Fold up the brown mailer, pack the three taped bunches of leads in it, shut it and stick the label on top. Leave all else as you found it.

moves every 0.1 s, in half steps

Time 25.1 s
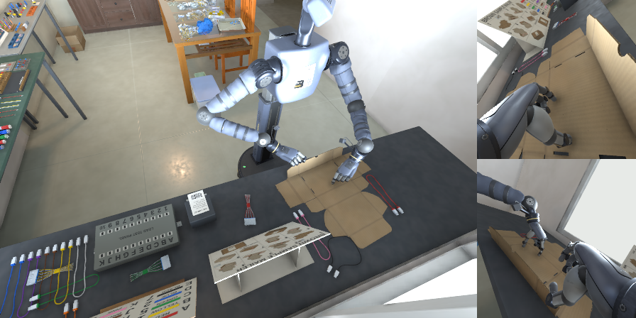C553 R581727415555583493570450450029t516516607i516578608m506544575r490540566l478539560e463684452 L640750406500600498569501572054t516503624i515411625m506456573r490460565l478461559e676704499

hold
hold
hold
hold
Re503514518
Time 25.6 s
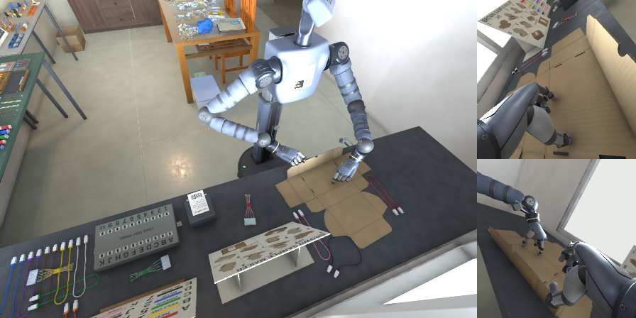C553 R581727415554584493570450450029t516516607i516578608m506544575r490540566l478539560e464686454 L640750406500600498569501572054t515503624i515411625m506456573r490460565l478461559e676704499

Re508524530
Re509528533
Re511528532
Re514530536
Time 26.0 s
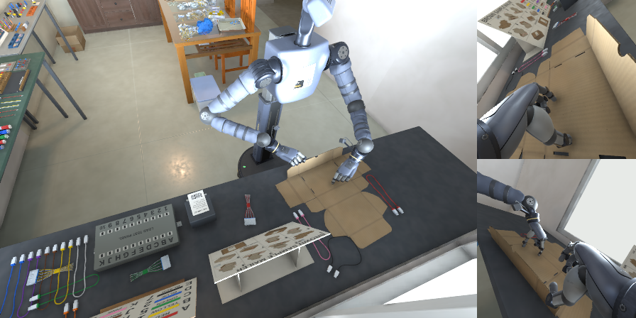C553 R581727415555584493570450450029t516516607i516578608m506544575r490540566l478539560e465691460 L640750406500600498569501572054t515503624i515411625m506456573r490460565l478461559e676704499

Re516532540
hold
hold
hold
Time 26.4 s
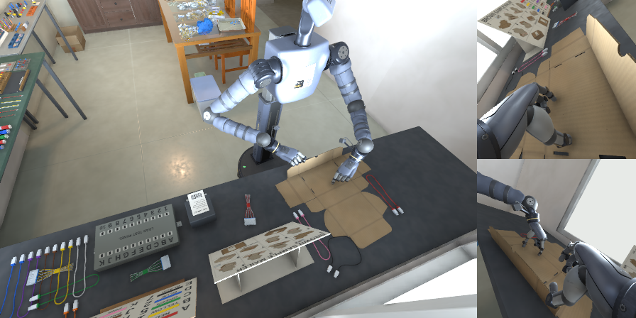C553 R581727415555583493570450450029t516516607i516578608m506544575r490540566l478539560e468695465 L640750406500600498569501572054t516503624i515411625m506456573r490460565l478461559e676704499

R503548490502502501500
R504588486
R508580470503498502500
R514544453504494505500
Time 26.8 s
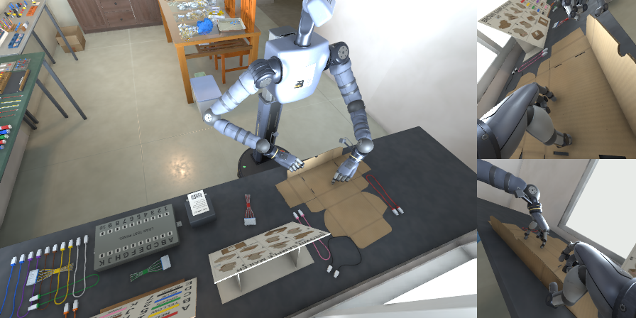C553 R582739413554584493570450449030t516516607i516578608m506544575r490540566l478539560e469696461 L640750406500600498569501572054t515502624i515411625m506456573r490460565l478461559e676704499

R522518446507486509500
R527504451507478511500e515450379
R528498456509472517500e524446384
R529500466509470519500e536462407
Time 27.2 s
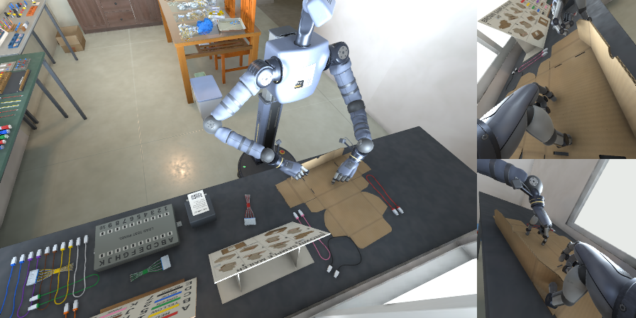C553 R586741404547588505581459458030t516516607i516578608m506544575r490540566l478539560e473688439 L640750406500600498569501572054t515503624i515411625m506456573r490460565l478461559e676704499

R534500474509468519500e545486431
R541502482508468518500
R552498491507466516500
R558496499505466512500
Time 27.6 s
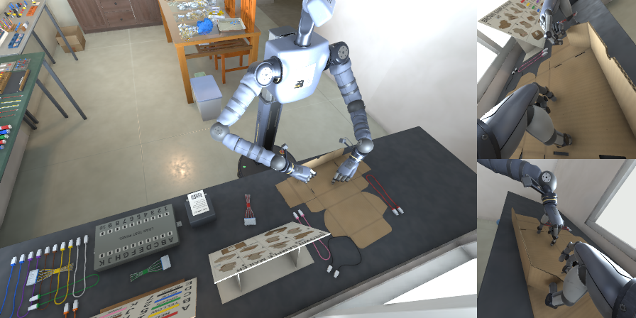C553 R593740402533593519593472477030t516516607i516578608m506544575r490540566l478539560e484688426 L640750406500600498569501572054t515503624i515411625m506456573r490460565l478461559e676704499

R559494514503464506500t500501500
R556492528501464503500
R547496542500466500500
R539500548500470500500
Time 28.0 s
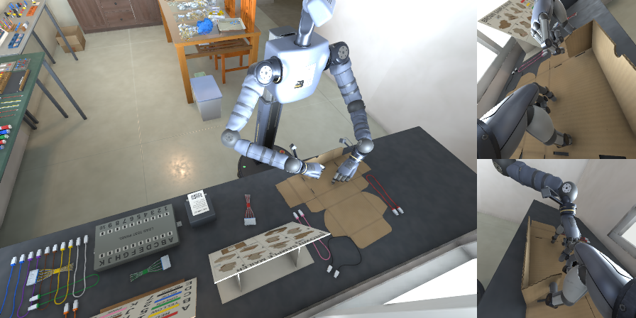C553 R603738409524593526597474502029t516516607i516578608m506544575r490540566l478539560e496692421 L640750406500600498569501572054t516503624i515411625m506456573r490460565l478461559e676704499

R527508553502472501500
R519512555502472501500
R512518551502474501500
R509520545502480501500
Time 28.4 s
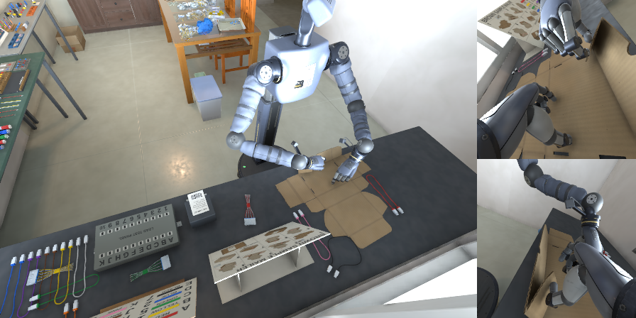C553 R607740421518593531594474521029t515517607i516578608m506544575r490540566l478539560e502695421 L640750406500600498569501572054t516503624i515411625m506456573r490460565l478461559e676704499

R504518525502488501500
R503506499498496499500t501499500
R501482459489508496500
R500458426480514495500
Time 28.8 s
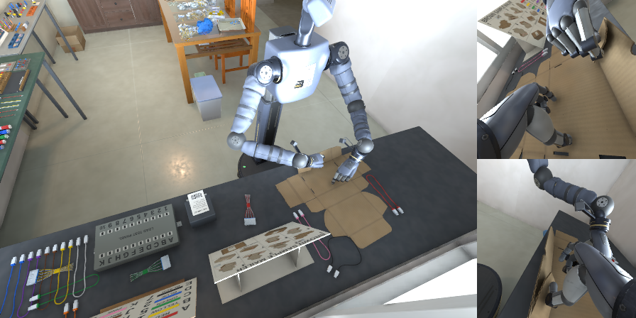C553 R607740422519594528593474525030t516516607i516578608m506544575r490540566l478539560e501695421 L640750406500600498569501572054t516503624i515411625m506456573r490460565l478461559e676704499

R494442411486516496500e479460476
R487442411494514499500
R480464403498512499500
R479490397500510500500
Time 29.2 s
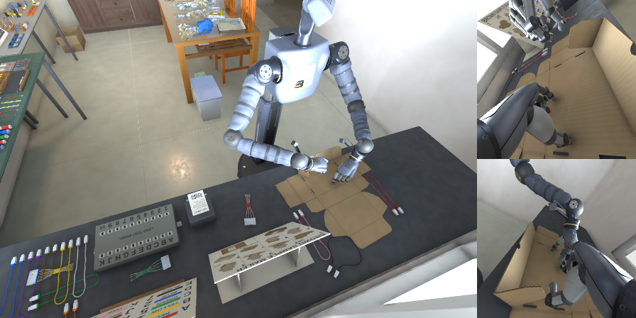C553 R604728404523596518595474518030t516516607i516578608m506544575r490540566l478539560e498687417 L640750406500600498569501572054t515502624i515411625m506456573r490460565l478461559e676704499

R478510392502508501500
R478522392502508501500
R479528393499508502500
R481532394495506501500
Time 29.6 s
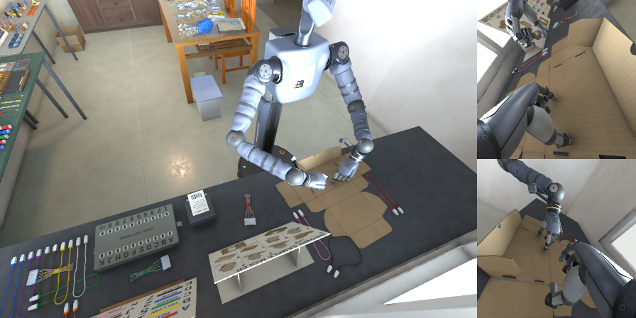C553 R598731382524596517596474512030t516516607i516578608m506544575r490540566l478539560e502687414 L640750406500600498569501572054t515503624i515411625m506456573r490460565l478461559e676704499

R489546401488504500500
R498562413481504501500
R505586440483502502500
R509596466487500502500
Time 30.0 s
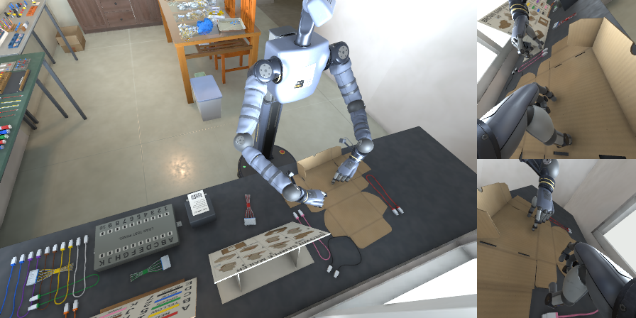C553 R596743365524597507596475512030t516516607i516578608m506544575r490540566l478539560e512689413 L640750406500600498569501572054t515503624i515411625m506456573r490460565l478461559e676704499

R511580485
R509550493
R505526496
hold
